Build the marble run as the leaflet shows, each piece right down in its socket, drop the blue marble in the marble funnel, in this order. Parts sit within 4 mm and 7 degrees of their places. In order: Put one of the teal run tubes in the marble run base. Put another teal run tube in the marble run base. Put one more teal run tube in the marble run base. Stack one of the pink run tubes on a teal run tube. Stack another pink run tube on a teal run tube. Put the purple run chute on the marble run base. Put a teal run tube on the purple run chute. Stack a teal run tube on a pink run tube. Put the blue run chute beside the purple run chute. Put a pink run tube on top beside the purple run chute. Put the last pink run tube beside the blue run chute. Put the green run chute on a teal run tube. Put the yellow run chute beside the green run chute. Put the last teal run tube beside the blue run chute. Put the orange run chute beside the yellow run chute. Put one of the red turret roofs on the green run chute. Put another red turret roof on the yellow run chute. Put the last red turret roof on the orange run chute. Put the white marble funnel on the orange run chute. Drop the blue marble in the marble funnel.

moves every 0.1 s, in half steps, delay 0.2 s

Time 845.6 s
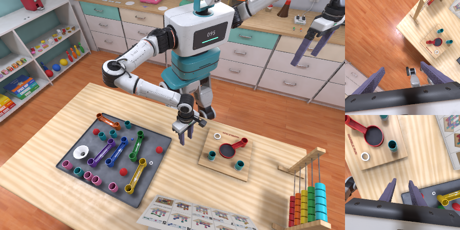C551 R506699370503600497424500434044e435610392 L639619422500600500414500449128e639566496

R394502546512522509500
R396502548510522509500
R396504548511522507500
R396506548512524508500
R396506548512524508500e450528592
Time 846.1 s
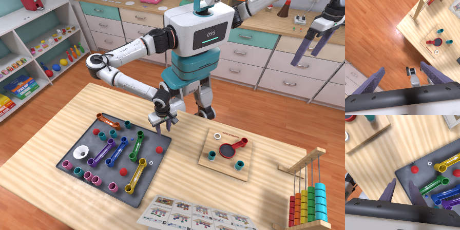C551 R477699383497600507412500452044e414615412 L639619422500600500414500449128e639566496

R398508549513522506500
R400510547511524505500
R398512547513524506500
R398514547513524506500e481514586
R400516547514524504500e489514578
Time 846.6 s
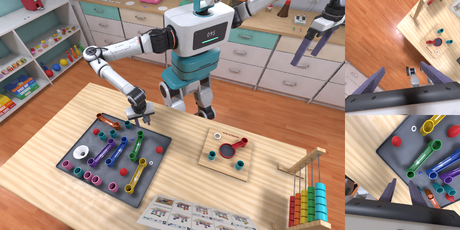C551 R449702396495598519404501473044e403621438 L639619422500600500414500449128e639566496

R410520542512522503500e493506564
R426524536510518503500e496498545
R450520524505512504500e499502525
R479508509e499498510
Re501498498
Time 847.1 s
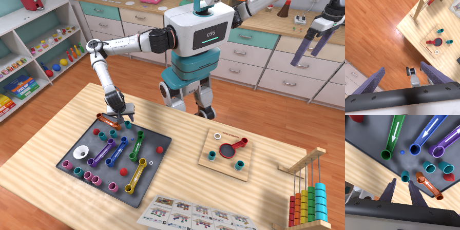C551 R427707407498596529400500492044e401623454 L639619422500600500414500449128e639566496

hold
R500500500502500501500
hold
hold
R501522498
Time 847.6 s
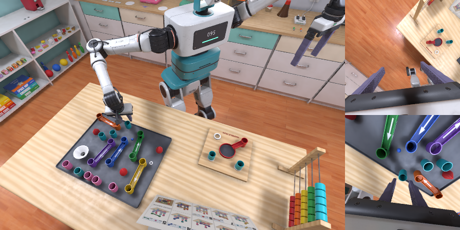C551 R426707407497595530400500492044e401623454 L639619422500600500414500449128e639566496

R501544496
R501554496e501504482
R501552498498500499500e502508486
R500536500e503508490
R500518500
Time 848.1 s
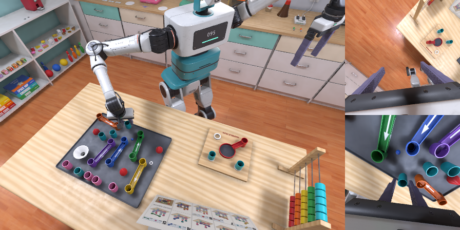C551 R427718406497595530400500492044e401624450 L639619422500600500414500449128e639566496

hold
R500502500
R500500500500500500460
R500500500500500500460
R500500500500500500460
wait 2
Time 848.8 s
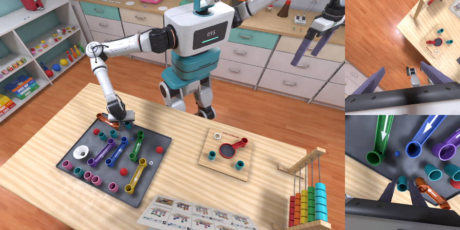C551 R427720406497596530400500492044e402624449 L639619422500600500414500449128e639566496

R500500500500500500490
R500496500500500500490
R500472500500500500490
R504448499
R530444498e499498504
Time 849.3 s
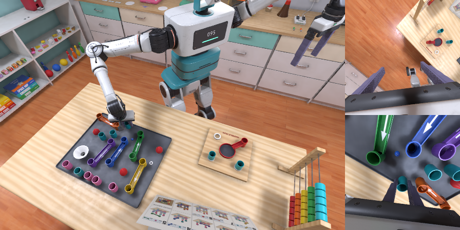C551 R427719406497596529400500492033e401623450 L639619422500600500414500449128e639566496

R562452494e501502482
R586466488500502500500e503500459
R601480488e509500436
R606486490501502498500
R606484490501504498500
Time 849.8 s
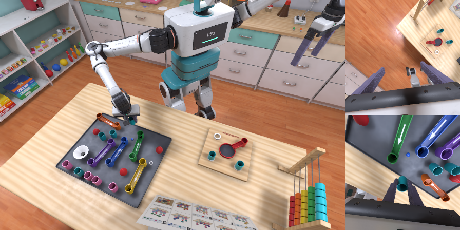C551 R438707405497596529400499492033e402623447 L639619422500600500414500449128e639566496

R605484489
R605482487498502499500
R607482488499502498500
R607484488499504498500
R606488485
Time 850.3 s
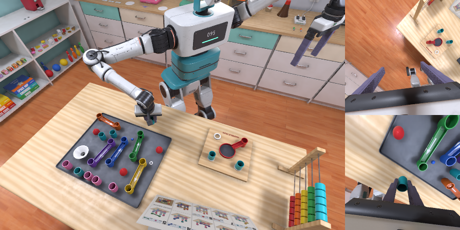C551 R467703402497596529400499494033e408619422 L639619422500600500414500449128e639566496

R606492485501504498500
R608494484
R608498484501502498500
R606502483501502498500
R605504481501504498500
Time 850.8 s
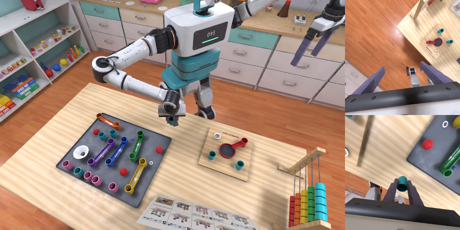C551 R500700398498596529400499497033e434610392 L639619422500600500414500449128e639566496

R605506481
R605508481
R607510481499502498500e605500471
R607512481498504499500e605504479
R605514481498504499500e603514487
